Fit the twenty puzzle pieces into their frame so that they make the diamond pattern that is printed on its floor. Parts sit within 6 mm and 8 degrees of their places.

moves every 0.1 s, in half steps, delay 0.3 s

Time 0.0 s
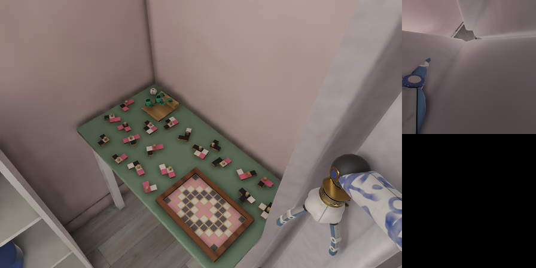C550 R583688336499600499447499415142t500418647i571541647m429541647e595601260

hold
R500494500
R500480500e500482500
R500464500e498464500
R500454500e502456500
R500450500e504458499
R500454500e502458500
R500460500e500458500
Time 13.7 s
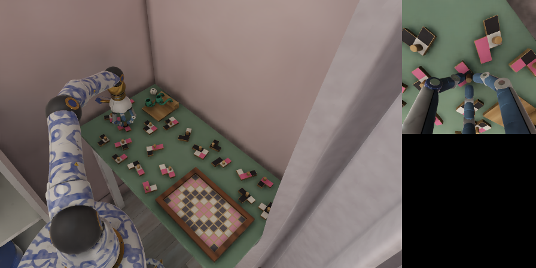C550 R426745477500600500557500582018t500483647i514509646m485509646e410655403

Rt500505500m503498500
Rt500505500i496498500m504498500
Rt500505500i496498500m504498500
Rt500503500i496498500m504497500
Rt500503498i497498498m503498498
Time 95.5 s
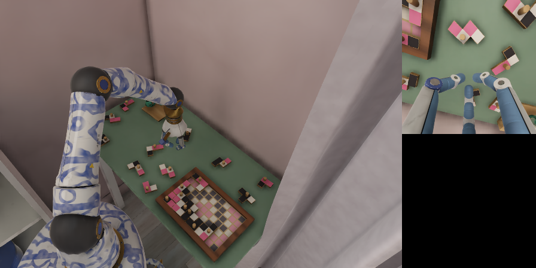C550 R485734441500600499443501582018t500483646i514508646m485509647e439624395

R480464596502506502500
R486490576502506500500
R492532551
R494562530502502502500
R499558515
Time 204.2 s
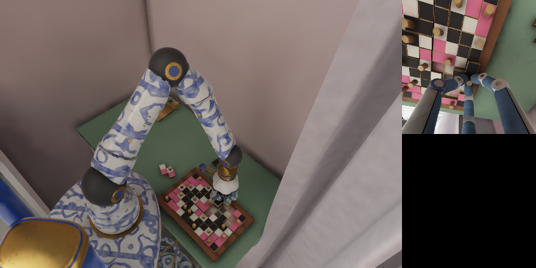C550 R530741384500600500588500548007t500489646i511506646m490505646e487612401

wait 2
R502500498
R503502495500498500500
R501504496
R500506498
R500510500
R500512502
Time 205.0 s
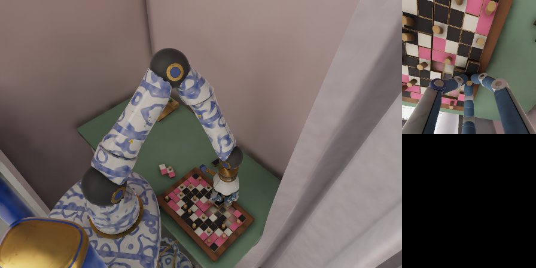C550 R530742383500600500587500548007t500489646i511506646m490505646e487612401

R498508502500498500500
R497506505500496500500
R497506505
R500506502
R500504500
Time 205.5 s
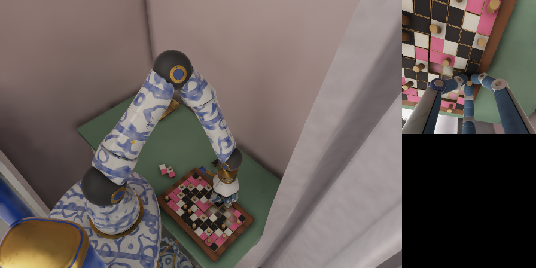C550 R530744384500600500587500549007t500489646i511506646m490505646e489614401

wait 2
Rt500504498i495497497m505498497
Rt500501500i499500500m501500500
Rt500499500i501500500m499500500
Rt500498500i501501500m499501500
Rt500498500i502501500m498501500
Rt500497500i502502500m498501500
Rt500497500i503502500m497502500
Ri501501500m498501500
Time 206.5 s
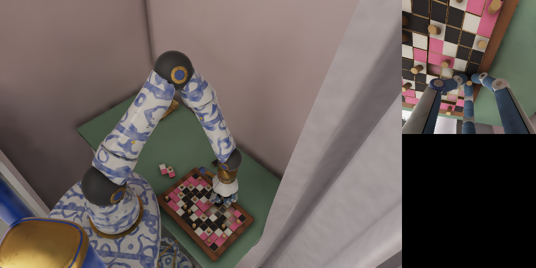C550 R530745384500600500587500550011t500487646i512507647m489506647e490614401

Rm498501500
Rm499501500
Rt500499500m499501500
hold
Ri501500500
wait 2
R500494500
R500488500
R500482500
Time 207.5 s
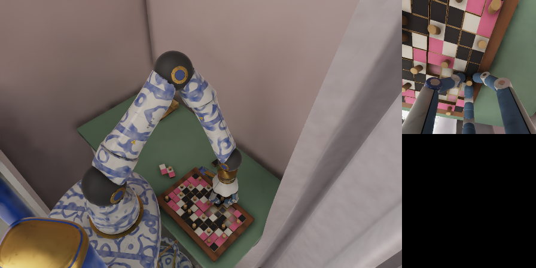C550 R530745384500600500587500550018t500483647i515509646m485508647e490614401

R500480500
R501484506500496500500
R501490516500492500500
R503488534500480500500
R503484556500468500500
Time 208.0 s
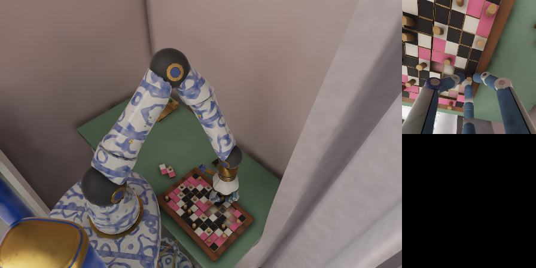C550 R530741384500600500586500550018t500483647i515509647m485508647e487612400

R506488584500452500500
R506496605500440500500e474516536
R508500613500436500500e477520539
R508500611500436500500e484522532
R506500595502444500500e491520524
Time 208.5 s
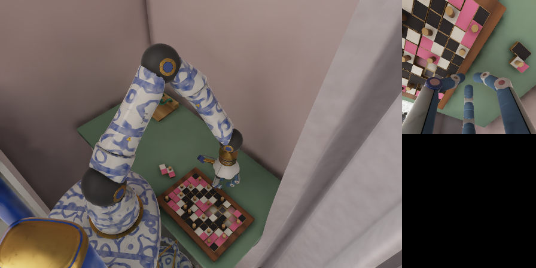C550 R531738397500600500571500570018t500483647i515509647m485508647e482612404

R504500573502458500500e495516517
R502506551502472500500
R502512530502482500500
R500518512
R500518502
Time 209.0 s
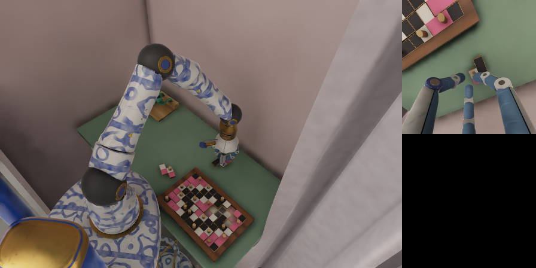C550 R533739424500600499523501597018t500483647i515509647m485508647e478617412

R502512500
R500506500500500500500
hold
hold
hold
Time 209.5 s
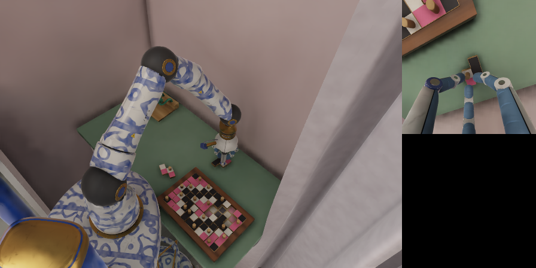C550 R533743427500600500518500598018t500483647i515509647m485508647e480620414

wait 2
R504500497
R507502495
R506508497
R502512500
R500516500
R500518498
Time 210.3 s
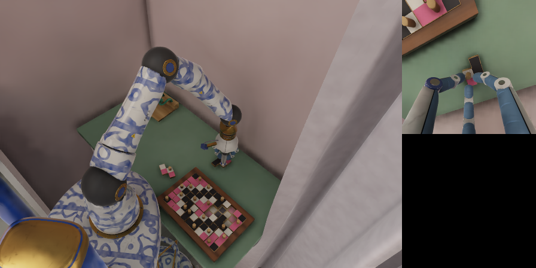C550 R534743427500600500518500598018t500483647i515509647m485508647e480621414

R500516500
R500510500t500503500i498499500m503499500
Rt500505500i496498500m504498500
Ri496498500m504498500
Rt500505500i496498500m505497500
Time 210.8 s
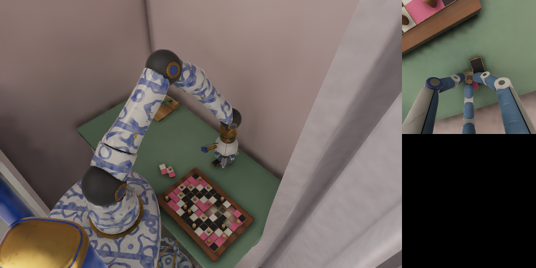C550 R534747426500600500518500598018t500483647i515509647m485508647e482623415

Rt500505500i496498500m505497500
Rt500501499i498499499m502499499
Rt500504497i494497496m505497496
Rt500507496i490494494m509495494
Rt500508496i490494494m510494494
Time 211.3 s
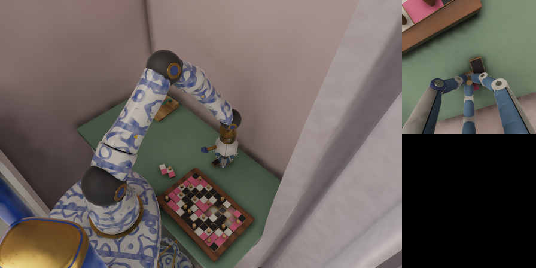C550 R534748426500600500518500598009t500488647i512507647m489506648e482624415

R500494500
R500486500
R500474498500504500500
R499462494500510500500
R497452486500524500500
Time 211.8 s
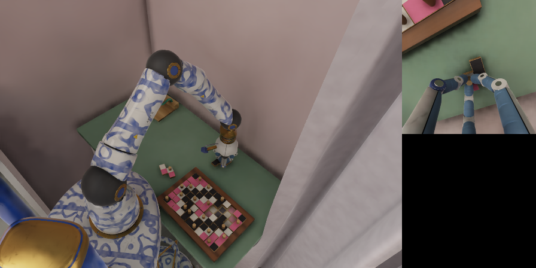C550 R534747426500600500518500598007t500489646i511506646m490505646e482623415

R495452476500538500500
R493470467498556500500
R490490461498570500500e481496506
R489498455500576500500e483500507
R489500453500576500500
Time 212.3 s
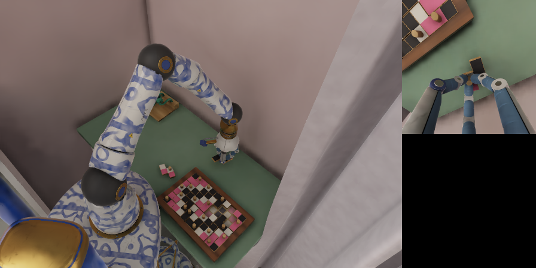C550 R533738424500600500531500595007t500489646i511506646m490505646e477617412

R489500455498576500500
R490500457498576500500
R489500455500576500500
R489500453500578500500
R489500455498576500500e493504507
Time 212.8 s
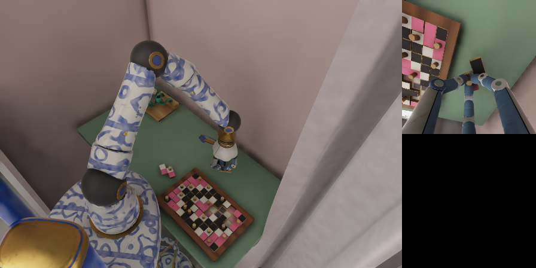C550 R530736412500600500587500550007t500489646i511506646m490505646e473615413

R490500457498576500500e494506509
R489500455500576500500e495506507
R489498453500576500500e497506507
R489498455500576500500e499506506
R490500457498576500500
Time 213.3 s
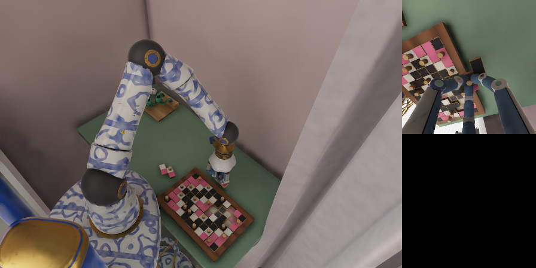C550 R527736400500600500598500479007t500489646i511506646m490505646e472616414

R489500455498576500500
R489500455500576498500
R489500455500576498500
R489500455498574500500
R491500463498564500500e507512507
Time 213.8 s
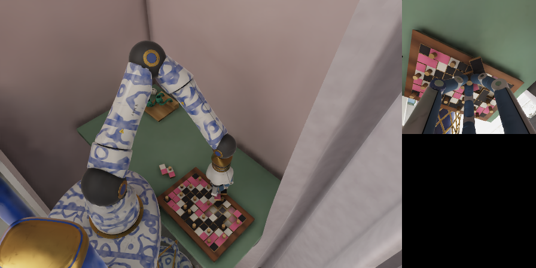C550 R524736388499600500559500419007t500489646i511506646m490505646e472617415

R492500471500550500500e507512507
R494506481500532500500
R498516488500520500500
R499526494
R498528498500502500500
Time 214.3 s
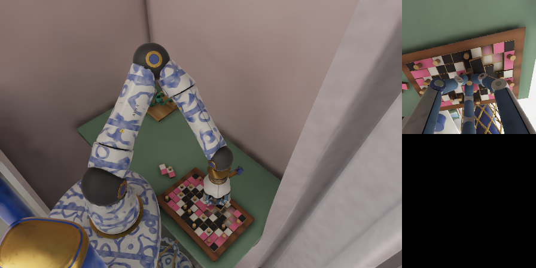C550 R522736377500600500500500400007t500489646i511506646m490505646e475619415

R500518500
R500506500
Rm510495495
hold
hold
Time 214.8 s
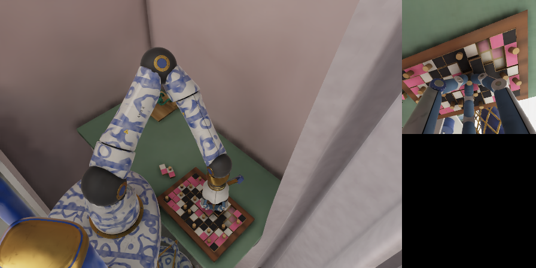C550 R521741375500600500491500400007t500489646i511506646m490505646e479623416

hold
hold
R498502502500502500500
R499504504
R498508502
R500512500
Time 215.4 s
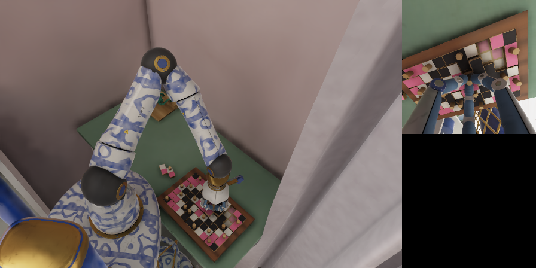C550 R521741375500600500491500400007t500489646i511506646m490506646e479623416

R500510500
R500508500
R500506500
R500506500
R500504500
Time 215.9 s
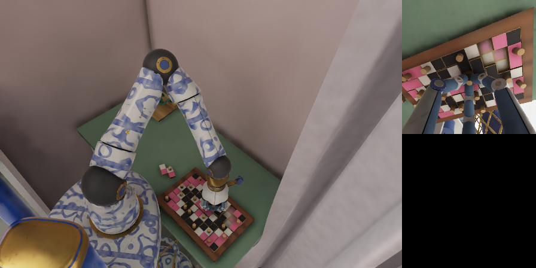C550 R521744376500600500490500400007t500489646i511506646m490506646e480624417

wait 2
Rt500503498i495497497m505498497
Rt500501500i499500500m501500500
Rt500499500i501500500m499500500
Rt500498500i501501500m499501500
Rt500498500i502501500m498501500
Rt500497500i502501500m498502500
Ri503502500m497502500
Rt500498500i501501500
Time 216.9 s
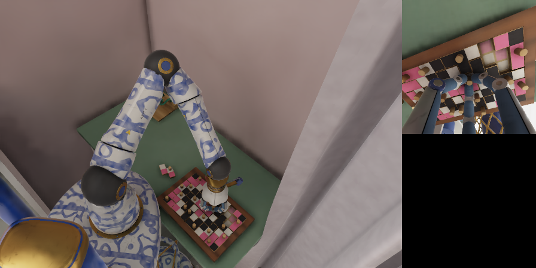C550 R521745376500600500490500400011t500487646i513507646m489507647e480625417

Rt500498500i501501500m498501500
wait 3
R500496500
R500490500
R500482500
R498478500
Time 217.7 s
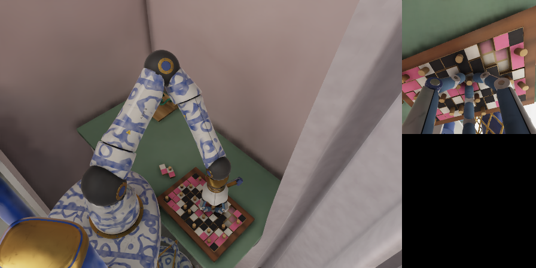C550 R521745376500600500490500400018t500483646i515509646m485509647e480625417

R495484505500496500500
R491492514500490500500
R480488531500476500500
R463482548500462500500
R443486570500444500500e418472508
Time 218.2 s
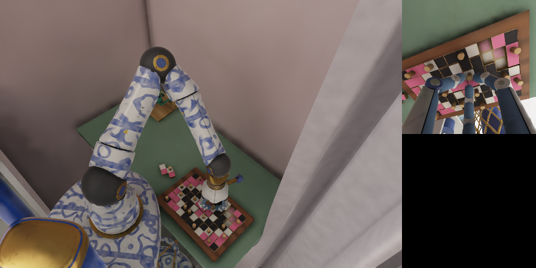C550 R521741376500600500491500400018t500483646i515509646m485509647e478622416

R427496586500430500500
R418500592500424500500
R414500590500422502500
R411500587500422502500
R412500583500426502500e419482483
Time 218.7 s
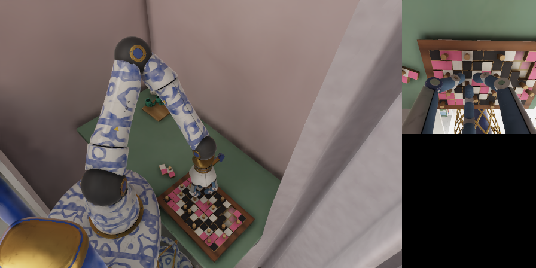C550 R508738391501600500533500406018t500483646i515509646m485509647e460615417

R424498568500436502500e434488485
R437500553500450502500e453492487
R458506537502466502500e475496495
R476512521502480502500e490504502
R489516508e502508510
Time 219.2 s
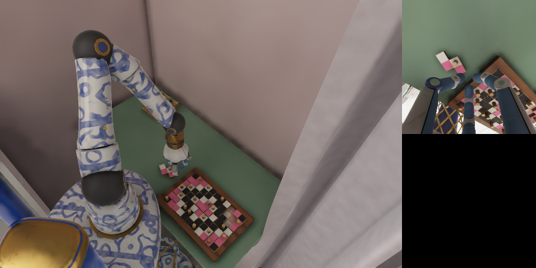C550 R485738414500600499586499449018t500483646i515509646m485509647e438610413

R496518503500498500500e509510513
R500514500
R502506500
hold
R500500500
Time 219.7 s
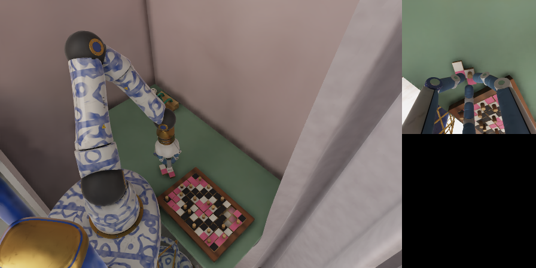C550 R479742419500600500594500465018t500483646i515509646m485509647e434611414

hold
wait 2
R502506498
R503514495
R503520495
R502522498
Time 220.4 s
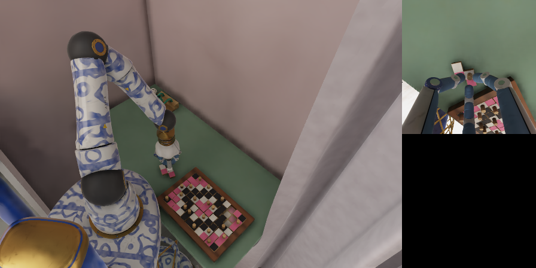C550 R479743419500600500594500465018t500483646i515509646m485509647e435612415

R500516500
R500510500t500502500i498499500m503498500
Rt500505500i496498500m504497500
Rm505497500
Rt500505500i496497500m505497500
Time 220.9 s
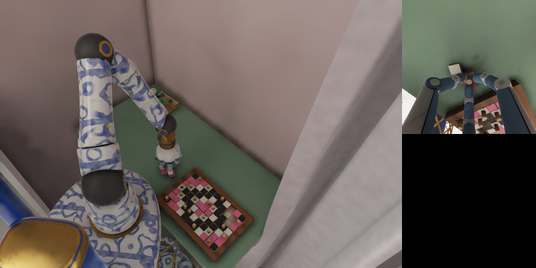C550 R479747418500600500594500465018t500483646i515509646m485509647e438615418

Rt500505500i496497500m505497500
Rt500502499i497498498m503498498
Rt500504497i493496496m507496495
Rt500508495i489494493m511494492
R500498500
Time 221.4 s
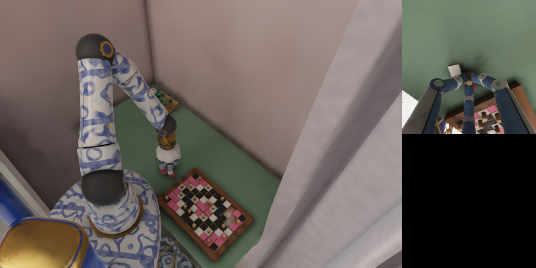C550 R479748418500600500594500465009t500488647i512507647m489506648e438615418

R500494500i490495494m510495494
R500486500
R504474497500496500500
R511460492500490500500i491495495
R526452479500476500500
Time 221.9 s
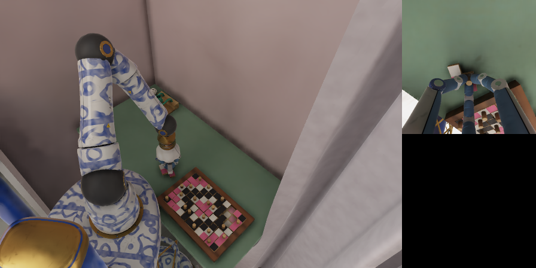C550 R479747418500600500594500465007t500488646i511506646m491505646e438615418

R540452468500460500500
R560468453498442500500
R574488441498426500500
R581500435500420500500e590492482
R579502434500420500500
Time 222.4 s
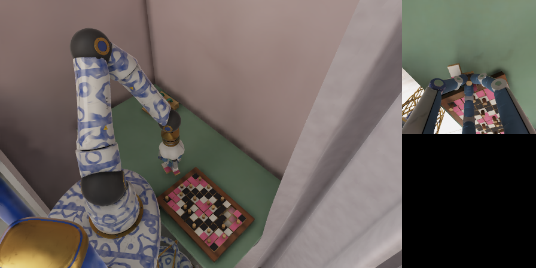C550 R484737414500600501598500483007t500488646i511506646m491505646e440606410

R576500432498420500500
R579500434498418498500
R578500432500418498500
R576500430500420500500m509494495
R576500430500420500500e572506459
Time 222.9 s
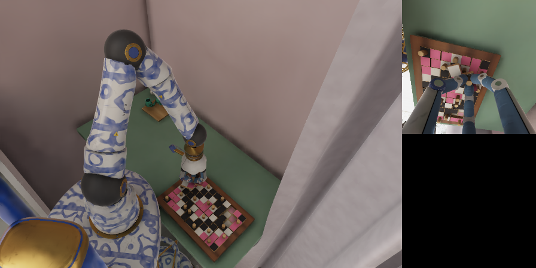C550 R505736397499600500585500552007t500488646i511506646m491505646e464604404

R572500433500422500500
R560500443500434498500
R548500454500446498500
R533506469498464498500
R519516482500480500500
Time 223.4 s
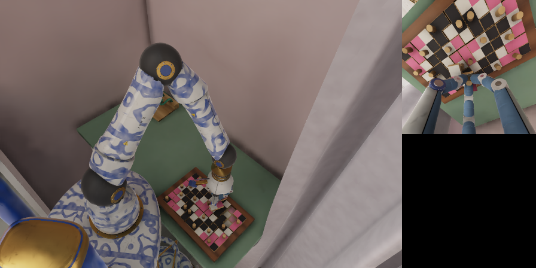C550 R526736379499600500526500596007t500488646i510506646m490505646e485605392

R509524492500490500500
R502526498
R498518502
R498508500
hold
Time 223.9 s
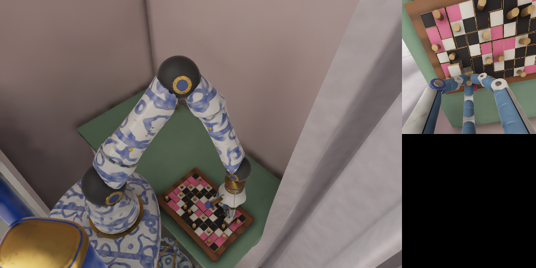C550 R534739371499600500496500600007t500488646i510506646m490505646e494608386

R500500500
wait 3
R502500500
R502504500500502500500
R500510500
R500512500
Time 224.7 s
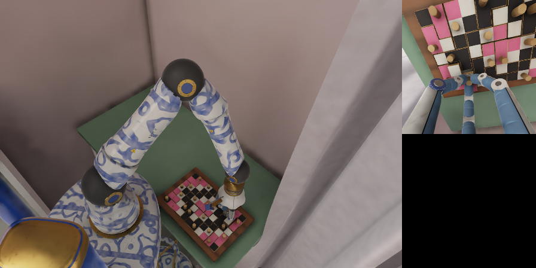C550 R534742371500600500496500600007t500488646i510506646m490505646e496609386

R500510498
R500508498500502500500
R500508498
R500506500
R500504500
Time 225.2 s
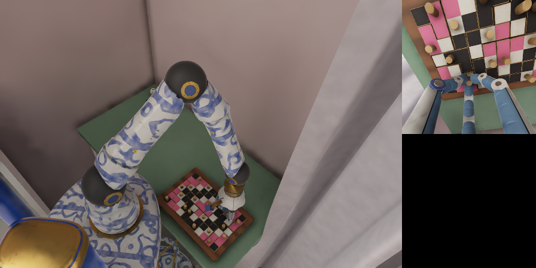C550 R534744371500600500497500600007t500488646i510506646m490505646e498611386

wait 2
Rt500504498i495497498m505497498
Rt500499500i500499500m501500500
Ri501500500m499500500
Rt500498500i501501500m499501500
Rt500498500i502501500m498501500
Rt500497500i502502500m497501500
Ri502501500m497502500
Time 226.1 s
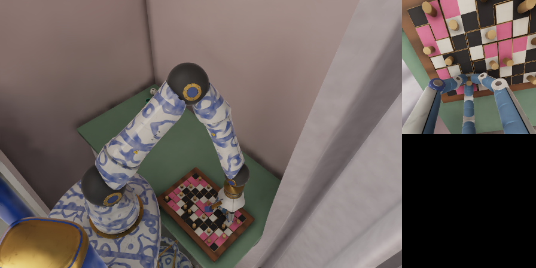C550 R534745371500600500498500600010t500487646i512506647m489506647e499611386

Rm497502500
hold
hold
Rm500499500
Rm501500500
hold
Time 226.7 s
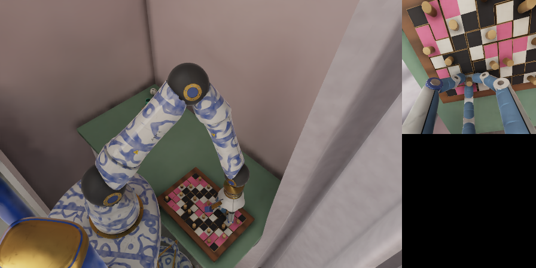C550 R534745371500600500498500600016t500484646i514508646m486508646e499611386

hold
R500494500
R500488500
R500482500m499500500
R500474500t500497500i502502500m497502500
R498458500t500491500i507504500m492504500
R494440503t500486500i512507500m488507500e451466508
R482420512i511506500m489506500e428454506
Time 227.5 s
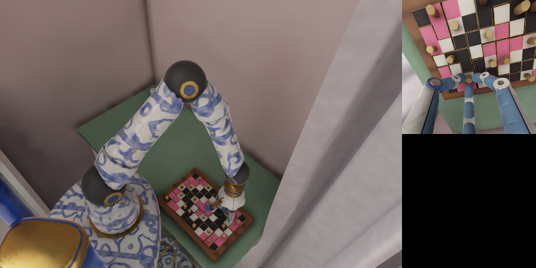C550 R534743371500600500498500600016t500484646i514508646m487508646e497610386

R471408520e412446497
R460406524
R454410527498500500500
R451414532
R450420534
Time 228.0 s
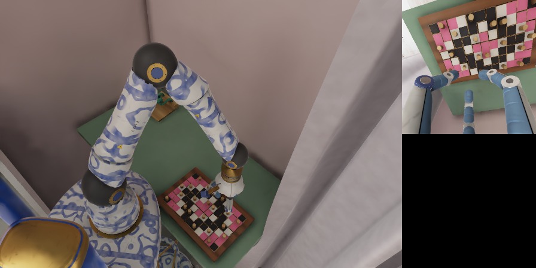C550 R530723374500600500498500600044t500470646i526515646m474515646e481599385

R453434530
R460448524500500500500
R469464518
R480478512
R491490508
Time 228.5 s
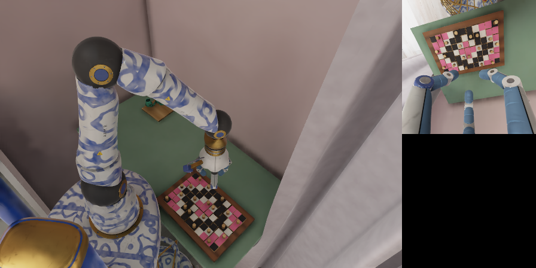C550 R517703382500600500498500600045t500469646i527515646m473515646e458587371

hold
hold
hold
hold
hold
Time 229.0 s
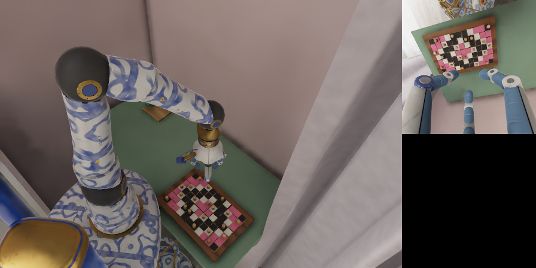C550 R513699384500600500498500600045t500469646i527515646m473515646e454585359

hold
hold
hold
hold
hold
